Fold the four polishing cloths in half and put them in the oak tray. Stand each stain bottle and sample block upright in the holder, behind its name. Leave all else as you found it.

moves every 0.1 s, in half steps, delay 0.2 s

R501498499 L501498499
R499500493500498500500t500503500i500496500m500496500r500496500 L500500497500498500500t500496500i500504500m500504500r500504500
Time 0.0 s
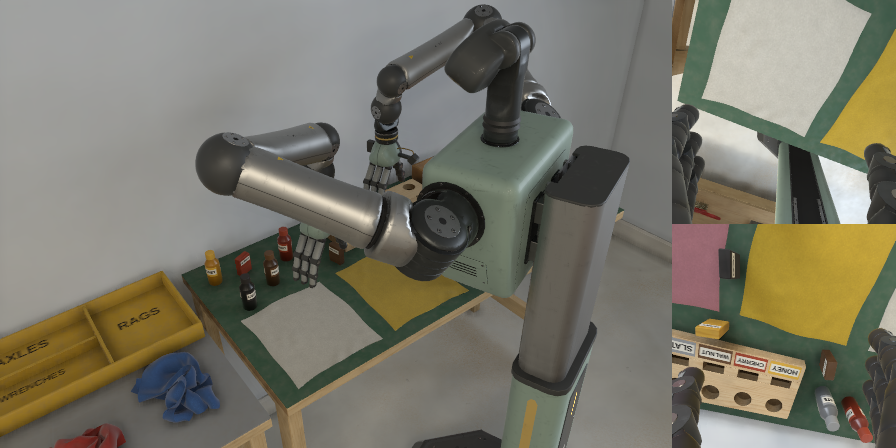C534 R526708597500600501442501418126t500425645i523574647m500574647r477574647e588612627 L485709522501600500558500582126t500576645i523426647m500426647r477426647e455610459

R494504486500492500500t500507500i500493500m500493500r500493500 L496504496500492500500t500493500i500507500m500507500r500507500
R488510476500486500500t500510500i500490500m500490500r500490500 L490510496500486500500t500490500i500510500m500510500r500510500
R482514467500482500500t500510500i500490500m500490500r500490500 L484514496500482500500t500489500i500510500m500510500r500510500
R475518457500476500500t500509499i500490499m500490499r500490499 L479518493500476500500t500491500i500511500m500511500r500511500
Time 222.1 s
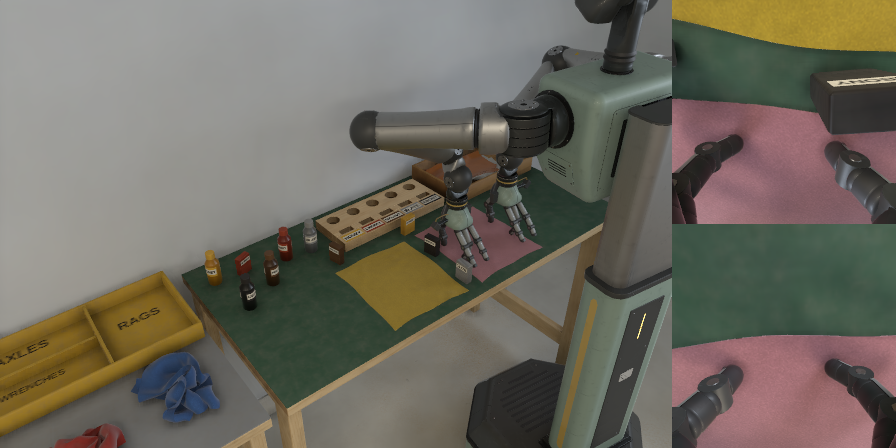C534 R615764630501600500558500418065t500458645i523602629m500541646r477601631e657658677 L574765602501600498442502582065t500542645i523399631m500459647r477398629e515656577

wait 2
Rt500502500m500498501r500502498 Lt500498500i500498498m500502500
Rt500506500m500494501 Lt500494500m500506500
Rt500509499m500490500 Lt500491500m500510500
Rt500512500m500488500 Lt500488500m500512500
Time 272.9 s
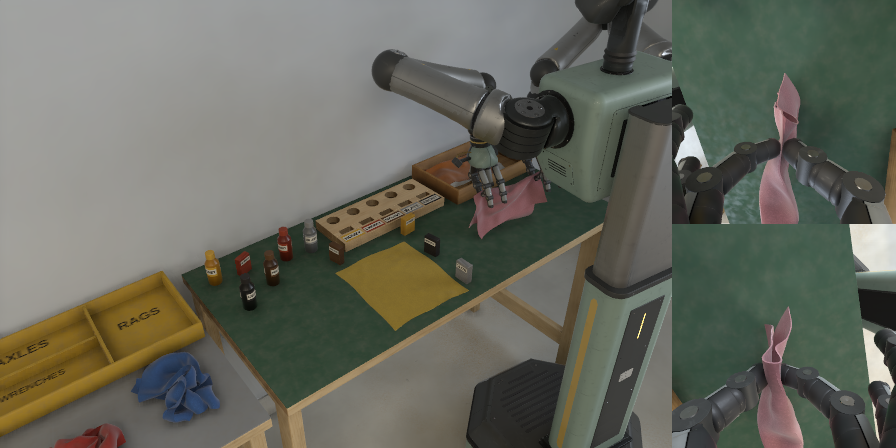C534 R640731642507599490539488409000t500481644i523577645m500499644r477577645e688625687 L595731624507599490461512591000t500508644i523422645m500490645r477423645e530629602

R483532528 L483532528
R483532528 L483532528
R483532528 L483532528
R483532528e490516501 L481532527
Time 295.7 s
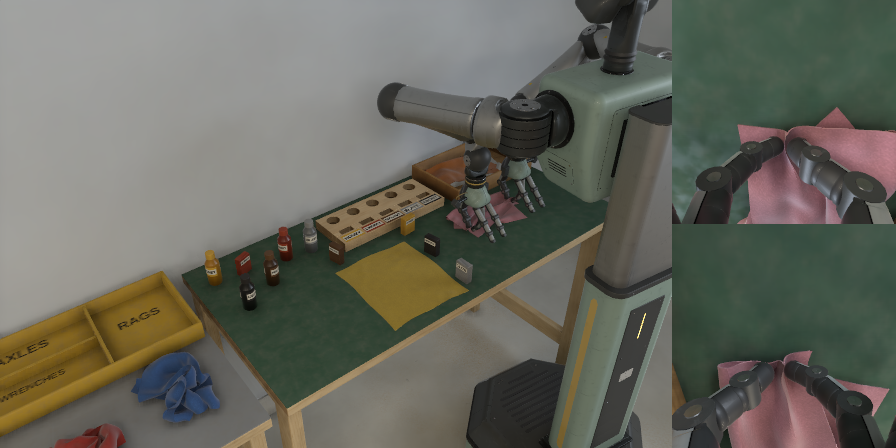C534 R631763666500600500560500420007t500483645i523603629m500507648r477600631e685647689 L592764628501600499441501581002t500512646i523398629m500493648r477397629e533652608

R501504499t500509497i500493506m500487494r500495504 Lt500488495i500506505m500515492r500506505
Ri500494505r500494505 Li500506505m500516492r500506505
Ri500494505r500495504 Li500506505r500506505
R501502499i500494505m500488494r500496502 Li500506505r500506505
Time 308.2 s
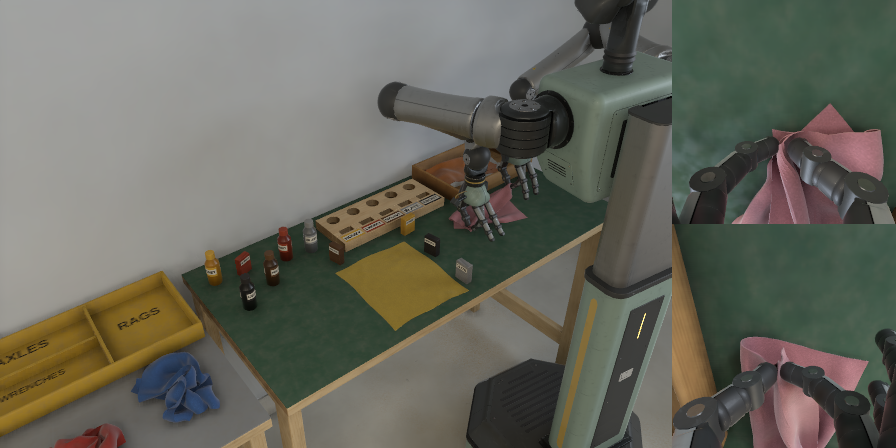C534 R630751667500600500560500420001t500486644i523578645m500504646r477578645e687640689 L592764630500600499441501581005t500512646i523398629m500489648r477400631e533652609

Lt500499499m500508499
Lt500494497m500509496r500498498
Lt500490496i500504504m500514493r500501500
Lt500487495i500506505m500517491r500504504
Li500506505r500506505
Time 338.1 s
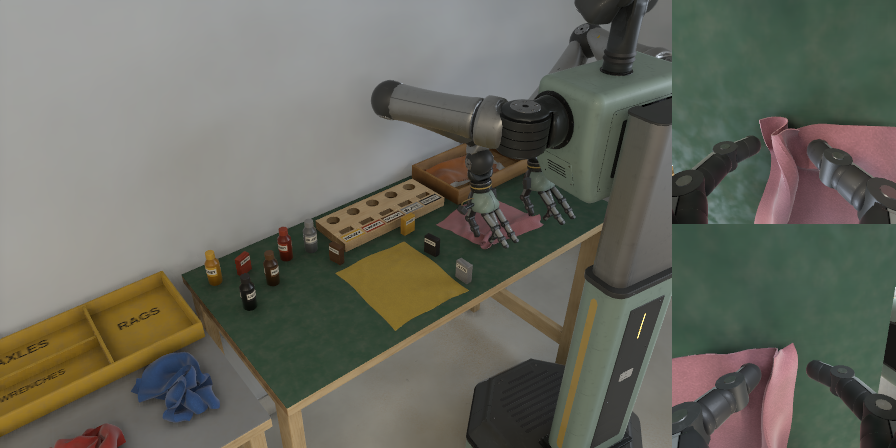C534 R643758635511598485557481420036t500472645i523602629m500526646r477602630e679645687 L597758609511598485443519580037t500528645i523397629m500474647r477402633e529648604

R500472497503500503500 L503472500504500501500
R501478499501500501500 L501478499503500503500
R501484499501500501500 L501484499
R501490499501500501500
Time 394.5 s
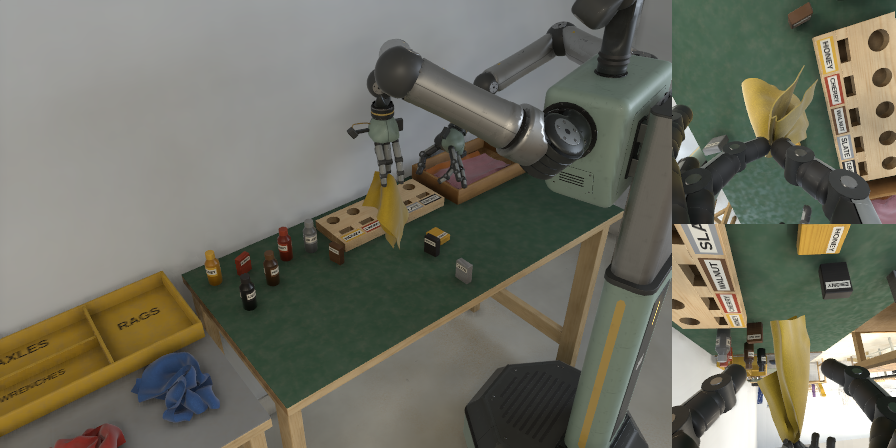C534 R560720635446565446571500430060t500460645i523603629m500538647r477603629e665648702 L524695603500600496475504597000t500499643i523422645m500481646r477422645e530604534

hold
hold
hold
hold
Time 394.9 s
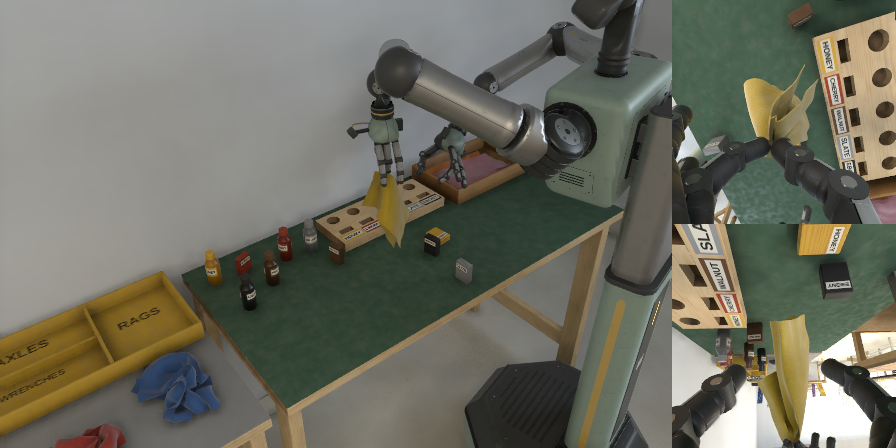C534 R560720636446565446571500430060t500460645i523603629m500538647r477603629e666648702 L524695603500600496475504597000t500499643i523422645m500481646r477422645e530604534

hold
hold
R496502496497496500500t500499500m500502500
R492504494494494500500t500496500m500504500e477498497
R485510493493490499500e470504493
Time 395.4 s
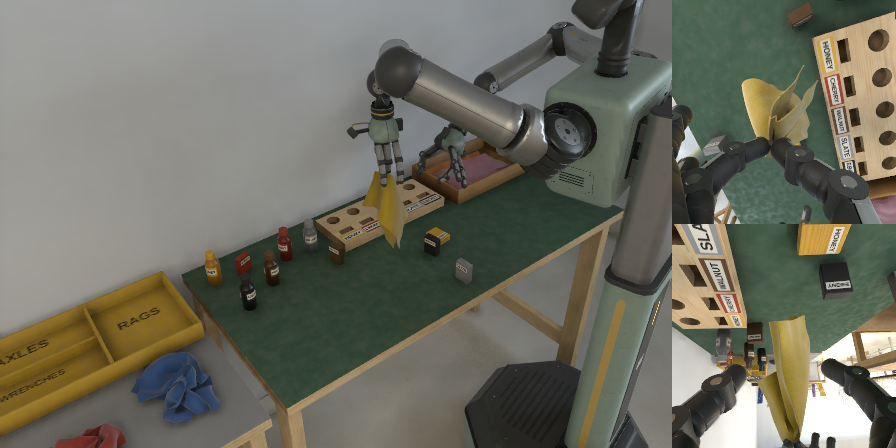C534 R560721635446564445571500430060t500460645i523603629m500538647r477603629e666648702 L524695603500600496475504597000t500499643i523422645m500481646r477422645e530604534

R477514491492486497500
R470516487489482497500
R466520486486480497500
R466522486486478497500
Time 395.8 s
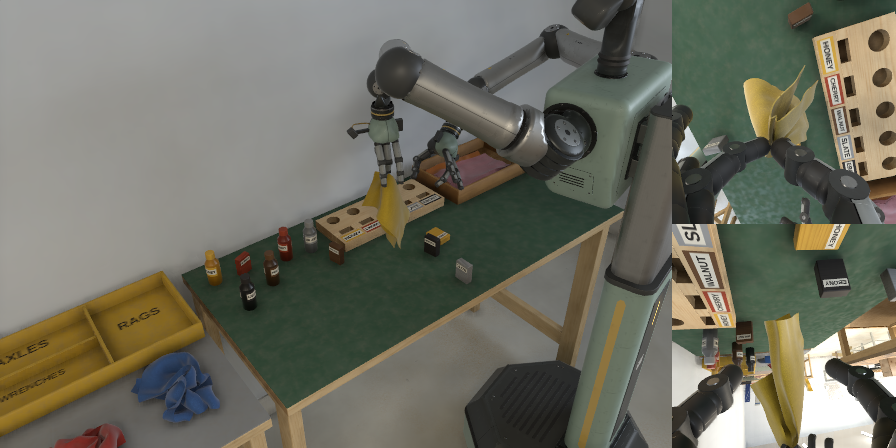C534 R556723634453562437577494437067t500457645i523603629m500541647r477603629e660649701 L524695603500600496475504597000t500499643i523422645m500481646r477422645e530604534

R466522486486478497500
R465522484487478496500
R465522484486478494500
R465520484484478496500
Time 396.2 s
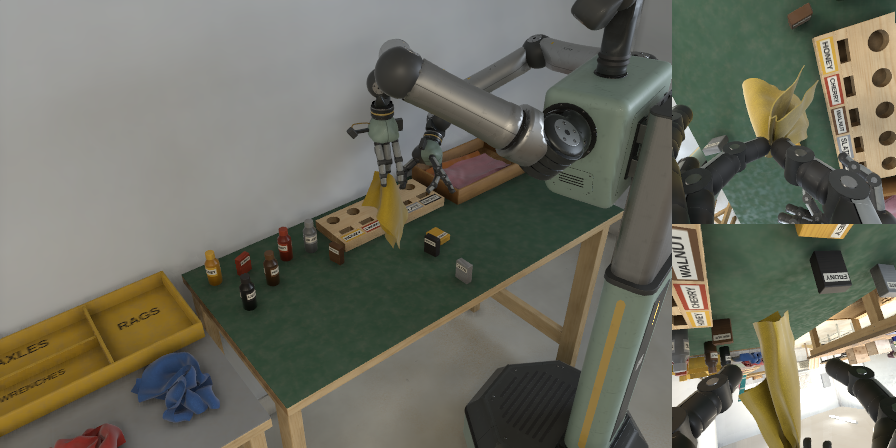C534 R548728631466555424586485452068t500457645i523603629m500541647r477603629e647654696 L523695603500600496475504597000t500499643i523422645m500481646r477422645e530604534

R466522486486480497500
R472520488489484497500
R480514488492486497500
R487506493494490500500
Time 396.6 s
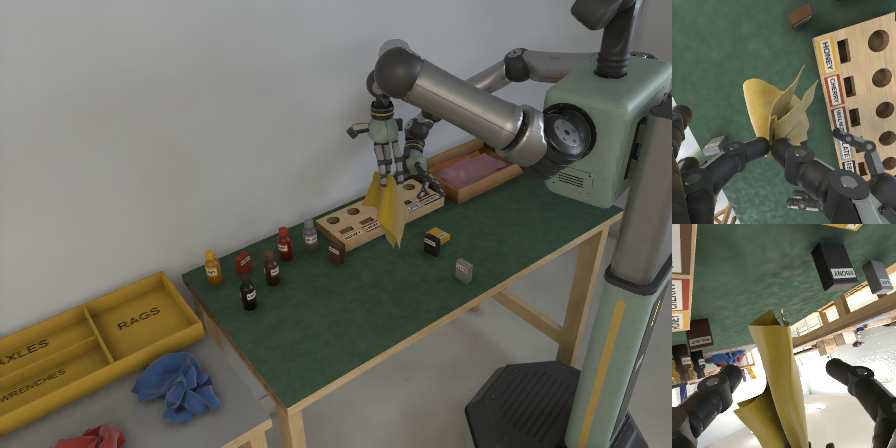C534 R540733627481547414592478468068t500457645i523603629m500541647r477603629e631660685 L523695603500600496475504597000t500499643i523422645m500481646r477422645e530604534

R493504496497494500500
R500502497
hold
hold
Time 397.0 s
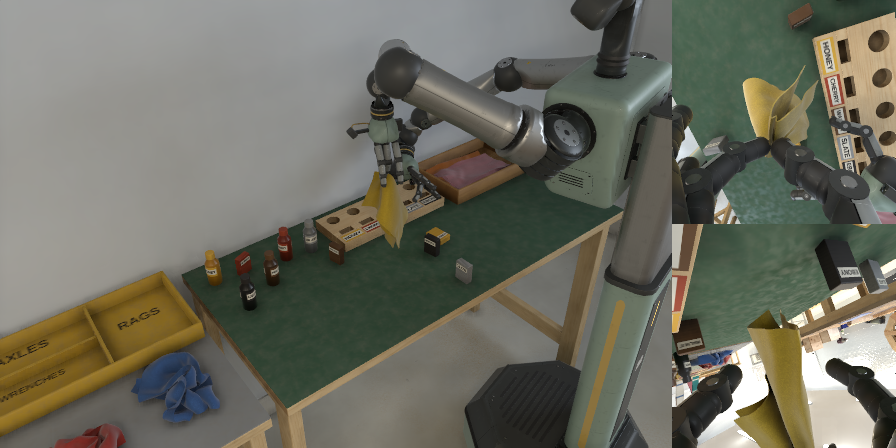C534 R537734626488543411594475475068t500457645i523603629m500541647r477603629e622664677 L523695603500600496475504597000t500499643i523422645m500481646r477422645e530604534

hold
hold
hold
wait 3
R501500496
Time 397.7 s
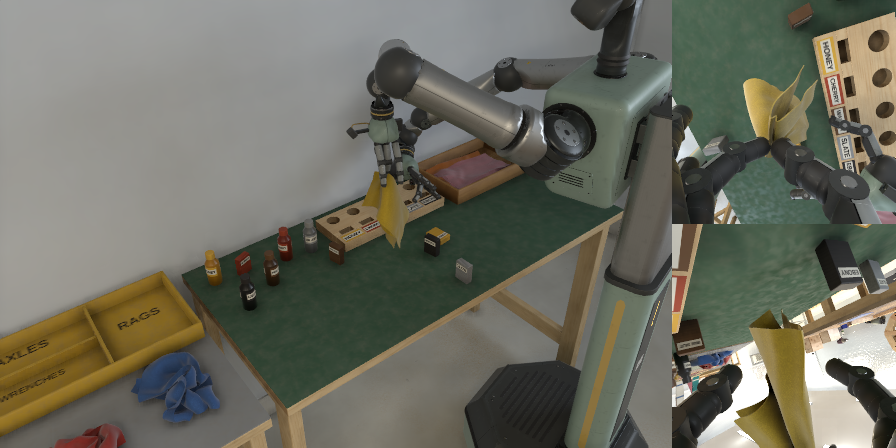C534 R537734626488544411594475475068t500457645i523603629m500541647r477603629e622664677 L523695603500600496475504597000t500499643i523422645m500481646r477422645e530604534

R500504489
R500508480
R500510475
R499510473
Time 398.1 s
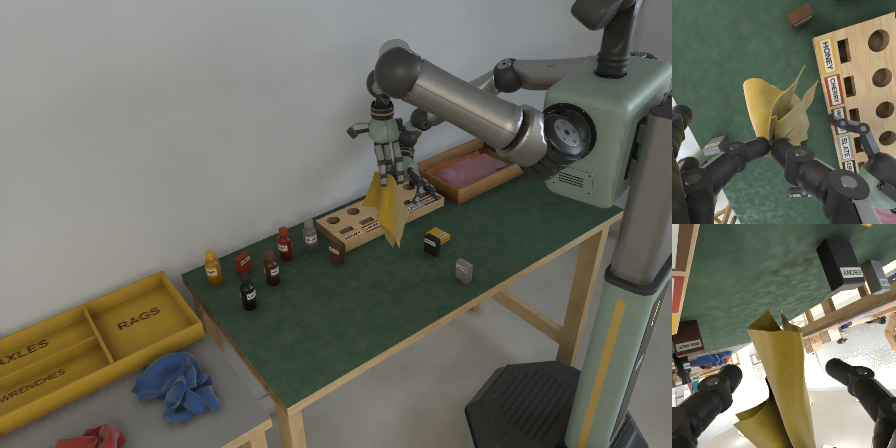C534 R537735624488544411594475475068t500457645i523603629m500541647r477603629e622664676 L523695603500600496475504597000t500499643i523422645m500481646r477422645e530604534

R499510473
R502506482
R503504489
R501500496499500501500
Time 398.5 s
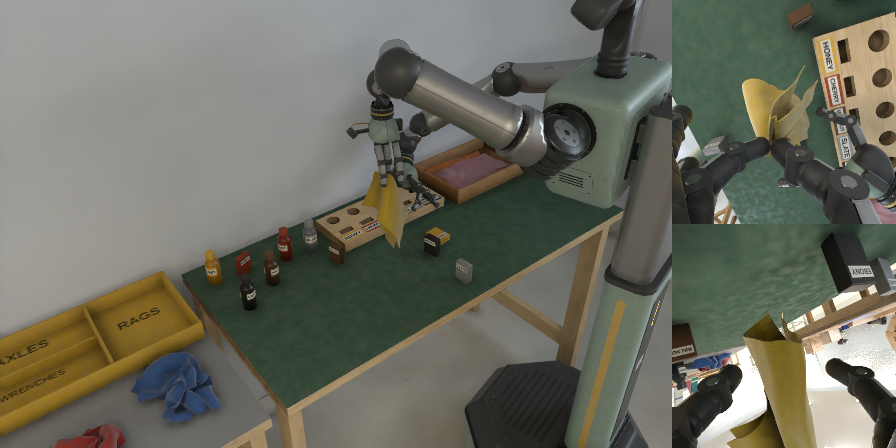C534 R536738619488544411594475475068t500457645i523603629m500541647r477603629e620667674 L523695603500600496475504597000t500499643i523422645m500481646r477422645e530604534

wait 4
Rt500503500m500497500
Rt500505500m500495500
hold
Rt500505500m500495500
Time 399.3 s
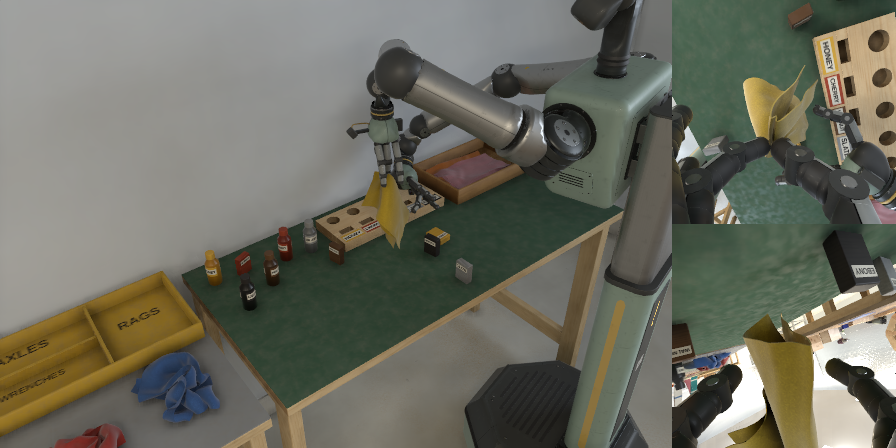C534 R536738618488543411594476475067t500457645i523603629m500541647r477603629e620667673 L523695603500600496475504597000t500499643i523422645m500481646r477422645e530604534

Rt500505500m500495500
Rt500505500m500495500
Rt500505500m500495500
Rt500505500m500494500
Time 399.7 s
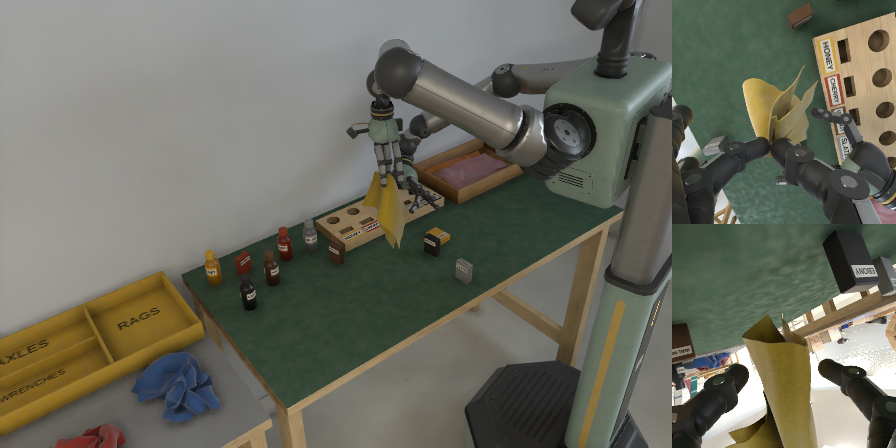C534 R536738618488543411594476475054t500463645i523603629m500535647r477603629e620667673 L523695603500600496475504597000t500499643i523422645m500481646r477422645e530604534

Rt500505500m500494500
Rt500506500m500494500
Rt500506500m500494500
Rt500506500m500494500
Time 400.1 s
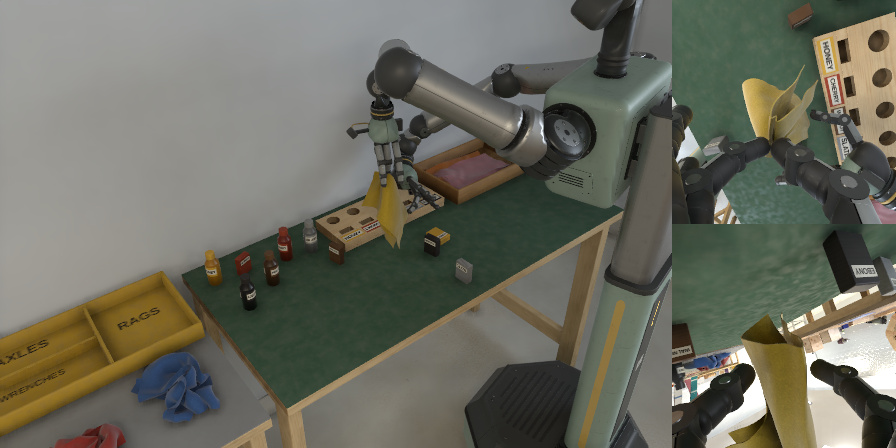C534 R536738618488543411594476475043t500468645i523603629m500528647r477603629e620667673 L523695603500600496475504597000t500499643i523422645m500481646r477422645e530604534

Rt500506500m500494500
Rt500506500m500494500
Rt500506500m500494500
Rt500506500m500494500
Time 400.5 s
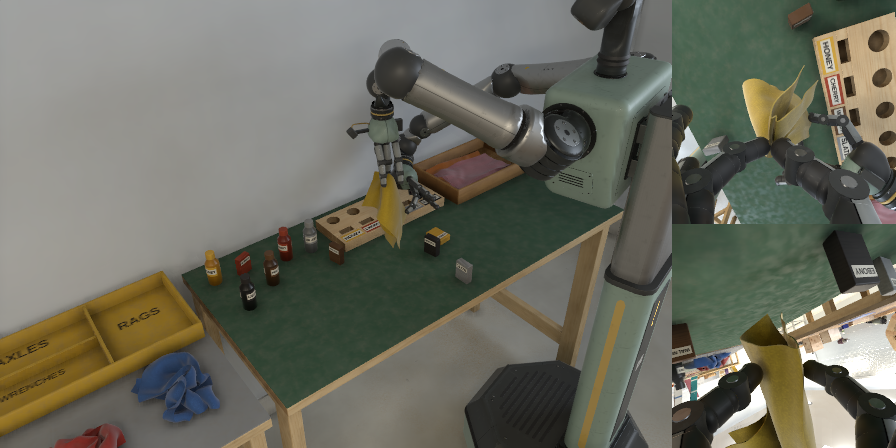C534 R536738618488543411594476475029t500475645i523603629m500521647r477603629e620667673 L523695603500600496475504597000t500499643i523422645m500481646r477422645e530604534

Rt500506500m500494500
Rt500506500m500494500
Rt500506500m500494500
Rt500506500m500494500
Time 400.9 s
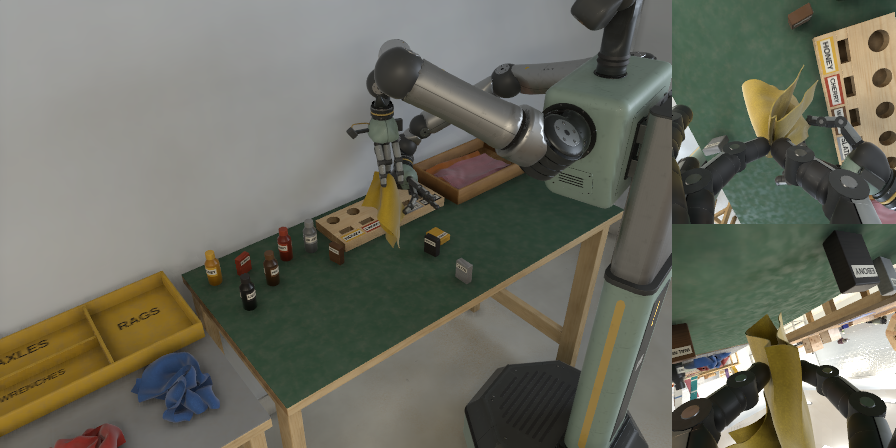C534 R536738618488543411594476475016t500481645i523603629m500514647r477603629e620667673 L523695603500600496475504597000t500499643i523422645m500481646r477422645e530604534

Rt500506500m500494500
Rt500506499m500494499
Rt500506499m500493499
Rt500506500
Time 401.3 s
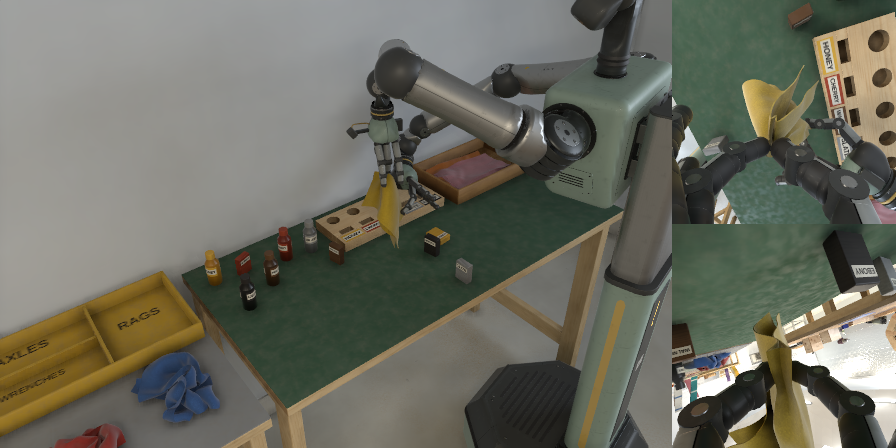C534 R536738618488543411594476475003t500488645i523603629m500508647r477603629e620667673 L523695603500600496475504597000t500499643i523422645m500481646r477422645e530604534

Rm500493499
Rt500504498m500493497
Rt500508496i500496503m500487494r500498502
Rt500512494i500494505m500482491r500494505
Ri500494505r500492506
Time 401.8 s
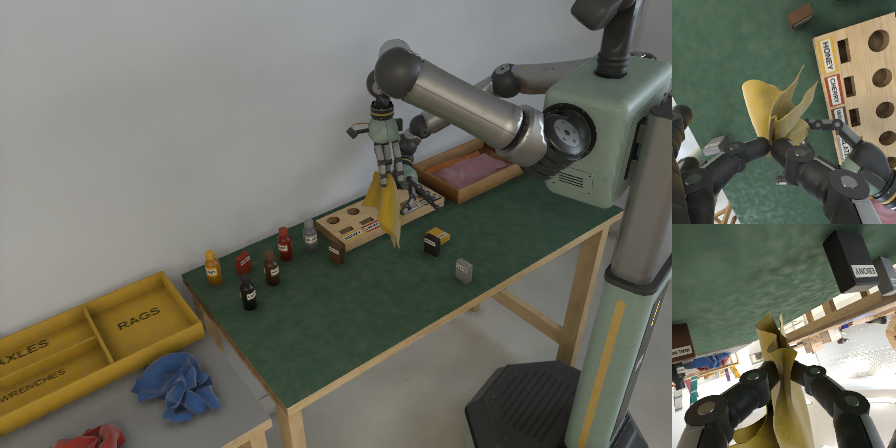C534 R536738618488543411594476475000t500489646i523603629m500507648r477603629e620667673 L523695603500600496475504597000t500499643i523422645m500481646r477422645e530604534

Ri500494505m500482492r500493506
Ri500494505r500494505
Ri500493505r500493505
Ri500493504
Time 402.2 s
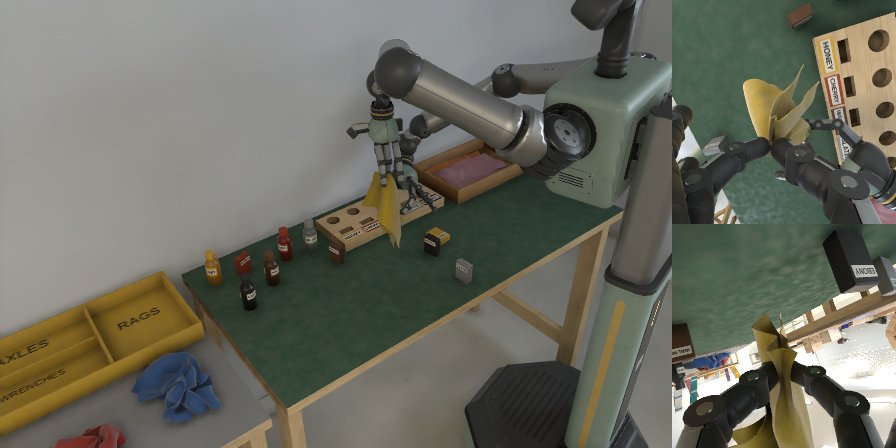C534 R536738618488543411594476475000t500489646i523595635m500507648r477595635e620667673 L523695603500600496475504597000t500499643i523422645m500481646r477422645e530604534

Ri500493504
Ri500493504r500496502
Ri500493504r500496502
Ri500493504r500495502
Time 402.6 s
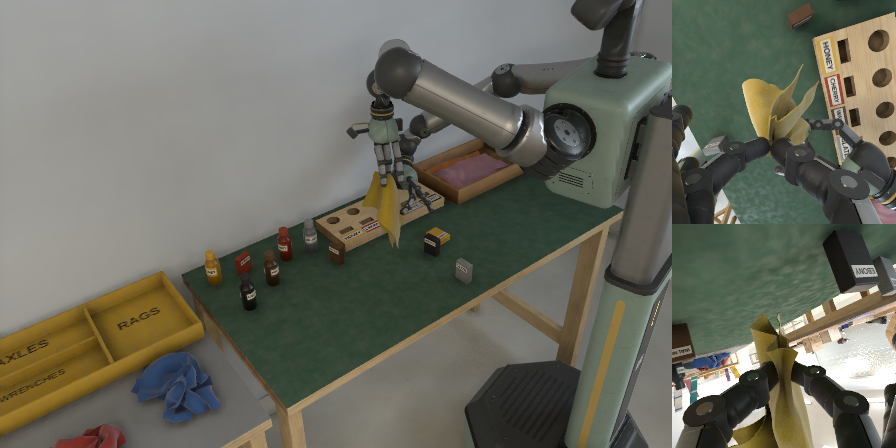C534 R536738618488543411594476475000t500489646i523587640m500507648r477588640e620667673 L523695603500600496475504597000t500499643i523422645m500481646r477422645e530604534

Rr500495502
Ri500497501r500495502
Rr500495502
Ri500498500
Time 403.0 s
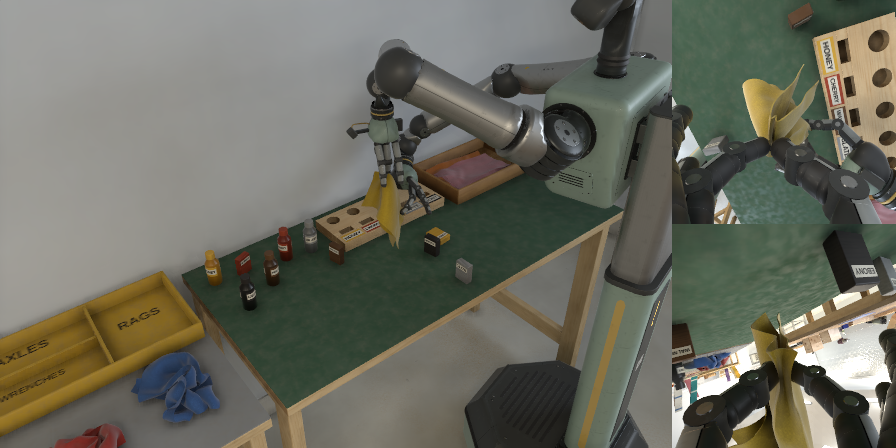C534 R536738618488543411594476475000t500489646i523579645m500507648r477581643e620667673 L523695603500600496475504597000t500499643i523422645m500481646r477422645e530604534

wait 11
R506496503501500499500 L503498500500498500500
R508494506504500499500 L504498501500496500500
R510492510509502497500 L506498503500494500500
R514490514511502497500 L507498504500494500500
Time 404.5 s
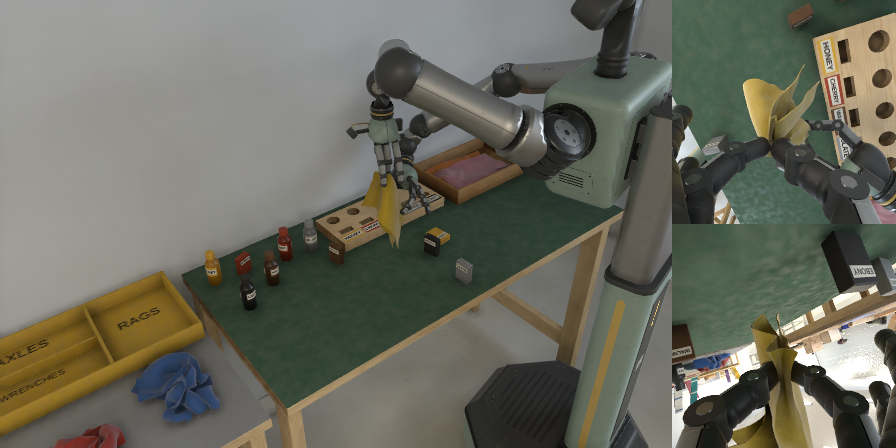C534 R536738618488544411594475475000t500489646i523577645m500507648r477578645e620667674 L523695603500600496474504597000t500499643i523422645m500481646r477422645e530604534

R518486524514502497500 L508498509501490501500
R522482529518502496500 L508498511501488501500
R525478534521502496500 L511498514500488500500
R527476536521502496500 L513498516500486500500
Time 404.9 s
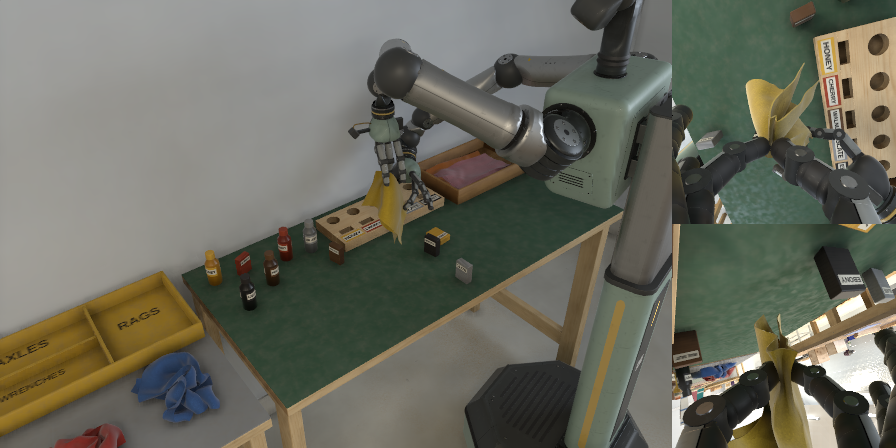C534 R539736623488552416593476471000t500489646i523577645m500507648r477578645e622661678 L524695605500600497468503595000t500499643i523422645m500481646r477422645e530605534

R528476537521504496500 L514500517501486501500e504494521
R529476538523504495500 L515502519501486501500e508488523
R531474540521502493500 L517502520501486501500e508490526
R529472541520502495500 L514502520500486500500e507494524
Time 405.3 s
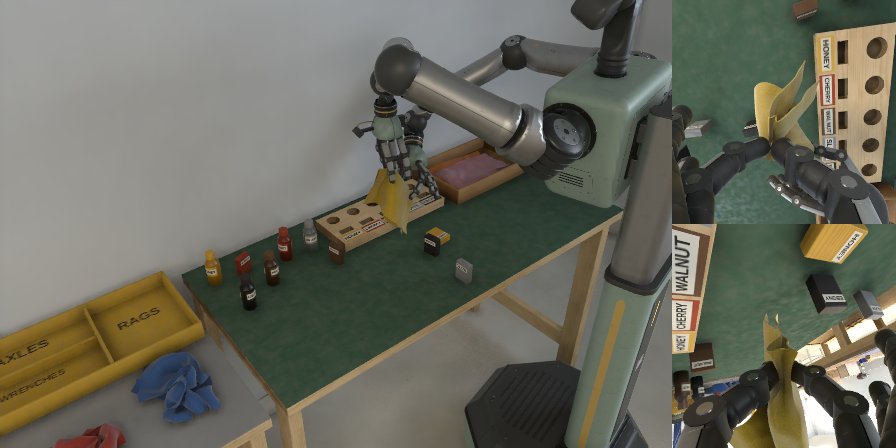C534 R544732631487566426591478465000t500489646i523577645m500507648r477578645e627650683 L526696608500600497459503591000t500499643i523422645m500481646r477422645e530604538

R529472541521502496500 L515502521501486499500e505498526
R531474543523502495500 L517502523503486500500e503504525
R529474541523502495500 L518502524501486501500
R531472543523502495500 L518504524501484501500
